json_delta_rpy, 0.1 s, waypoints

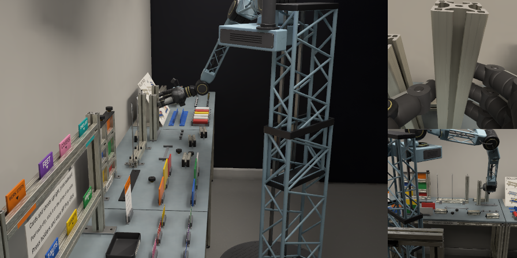R 855 16 976, 68 64 -35, 68 -73 0, 30, tips 0 -28 175, 30 26 178, 0 26 177, -30 26 178. Base. Camera -1246 1717 1621, 70 -66 -28, -69 -73 1

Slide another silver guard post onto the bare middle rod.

{"arm": {"position": {"x": -4.4, "y": -2.0, "z": 35.8}, "rotation": {"roll": -0.1, "pitch": -0.1, "yaw": 0.3}, "grip": 0.10, "thumb": {"thumb_x": 0.0, "thumb_y": 28.6, "thumb_z": -12.0}, "index": {"index_x": 0.0, "index_y": -16.3, "index_z": -5.5}, "middle": {"middle_x": 0.0, "middle_y": -14.6, "middle_z": -4.4}, "ring": {"ring_x": 0.0, "ring_y": -15.3, "ring_z": -4.5}}, "base": {"forward": 1.2, "left": 0.0, "turn_left": 0.0}}
